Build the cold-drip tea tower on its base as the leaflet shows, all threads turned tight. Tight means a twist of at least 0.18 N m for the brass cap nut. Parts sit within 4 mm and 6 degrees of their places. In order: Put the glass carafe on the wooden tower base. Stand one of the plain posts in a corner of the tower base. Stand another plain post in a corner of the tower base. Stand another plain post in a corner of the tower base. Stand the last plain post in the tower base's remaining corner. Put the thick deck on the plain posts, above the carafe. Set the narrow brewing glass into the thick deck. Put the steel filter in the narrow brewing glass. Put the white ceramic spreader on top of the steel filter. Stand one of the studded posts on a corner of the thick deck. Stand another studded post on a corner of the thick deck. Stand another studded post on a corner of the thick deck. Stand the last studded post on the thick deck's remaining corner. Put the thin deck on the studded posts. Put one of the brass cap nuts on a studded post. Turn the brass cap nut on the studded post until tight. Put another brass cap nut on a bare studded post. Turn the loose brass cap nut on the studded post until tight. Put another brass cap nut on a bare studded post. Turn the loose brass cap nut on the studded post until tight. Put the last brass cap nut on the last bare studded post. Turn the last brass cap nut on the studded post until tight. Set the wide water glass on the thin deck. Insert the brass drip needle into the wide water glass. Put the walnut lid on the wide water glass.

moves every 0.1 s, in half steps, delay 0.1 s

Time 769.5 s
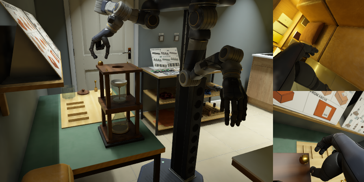C519 R456536489500600500402500519040t515519624i524574625m507574625r490540566l478539559e452473552 L584579407500600500521500598096t515512623i521394624m504394625r487393622l472396602e573566496

R493522602500526500500e488498565
R493532600502524500500e497484560
R495540596502524500500e499486558
R496548592500524500500e495508560
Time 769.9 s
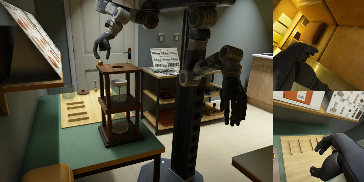C519 R454542511500600500407500537040t515519624i524574625m507574625r490540566l478539559e450470567 L584579408500600500521500598096t515512623i521394624m504394625r487393622l472396602e573566496

R496552590500522500500e495520558
R496554590500522500500e497522558
R496556590502522500500e499524556
R496556588502522500500e501526558
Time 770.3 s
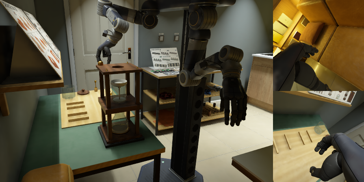C519 R453554531500600500415500553040t515519624i524574625m507574625r490540566l478539559e449473580 L584579408500600500521500598096t515512623i521394624m504394625r487393622l472396602e573566496

R496556588500522500500e507524557
R496556588500522500500e510534567
R496556588500522500500
R496556586500522500500
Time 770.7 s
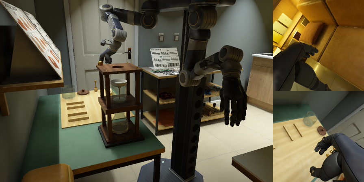C519 R452566550500600500425500567040t515519624i524574625m507574625r490540566l478539559e451479594 L584579408500600500521500598096t515512623i521394624m504394625r487393622l472396602e573566496

R496554588502522500500e526540571
R496554588502522500500e538558588
R496556588500522500500e556574595 Le500500502
R496556588500524500500e572578595
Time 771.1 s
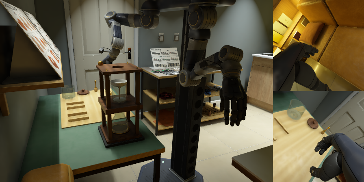C519 R451579569500600500438500578040t515519624i524574625m507574625r490540566l478539559e457489612 L584579408500600500521500598096t515512623i521394624m504394625r487393622l472396602e573566496

R496554588500522502500e583574584
R496554586502522502500e586566572
R496556586502522500500e574546551
R496556586500522500500e555518535
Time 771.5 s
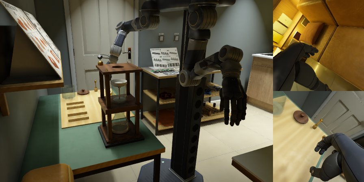C519 R450592589500600500452500588040t515519624i524574625m507574625r490540566l478539559e475505631 L584579408500600500521500598096t515512623i521394624m504394625r487393622l472396602e573566496

R496554586500522502500e544508526
R496554586500522502500e536508519
R498554586500522500500
R496554586500522500500
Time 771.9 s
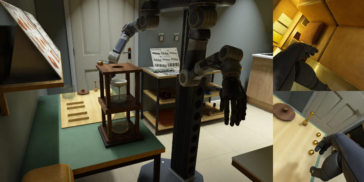C519 R448605608500600500468500595040t515519624i524574625m507574625r490540566l478539559e486508637 L584579408500600500521500598096t515512623i521394624m504394625r487393622l472396602e573566496

R497556578500520500500
R498560562502516500500e512528497
R500554540502510502500e499528490
R500544518500506502500
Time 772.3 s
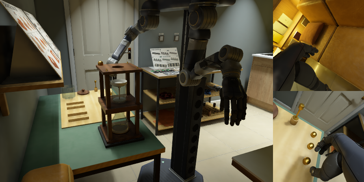C519 R447619624500600500481500598040t515519624i524574625m507574625r490540566l478539559e491515638 L584579408500600500521500598096t515512623i521394624m504394625r487393622l472396602e573566496

R502528504
R502510500
hold
hold
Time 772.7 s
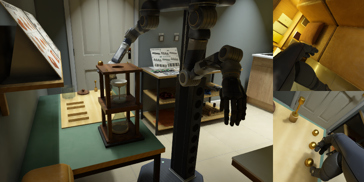C519 R447623625500600500483500598040t515519624i524574625m507574625r490540566l478539559e491517637 L584579408500600500521500598096t515512623i521394624m504394625r487393622l472396602e573566496

hold
hold
R502498498
R502498496
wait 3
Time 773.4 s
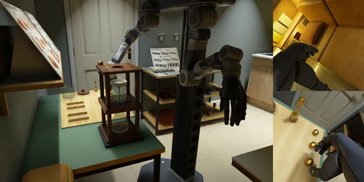C519 R447623625500600500483500598040t515519624i524574625m507574625r490540566l478539559e491517637 L584579408500600500521500598096t515512623i521394624m504394625r487393622l472396602e573566496

R502512500
R502526500
R502530498
R502526498
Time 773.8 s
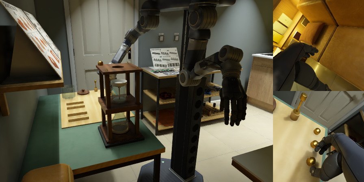C519 R447627625500600500483500598040t515519624i524574625m507574625r490540566l478539559e491520636 L584579408500600500521500598096t515512623i521394624m504394625r487393622l472396602e573566496

R502522498
R502520500
R504512500
hold
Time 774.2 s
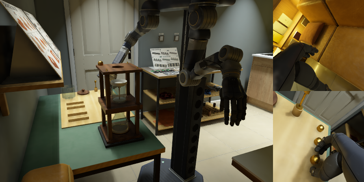C519 R447632625500600500483500598040t515519624i524574625m507574625r490540566l478539559e491524634 L584579408500600500521500598096t515512623i521394624m504394625r487393622l472396602e573566496

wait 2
Rt500505500i500496500m500495500
hold
Ri500496500m500495500
Rt500504500i500496500m500495500
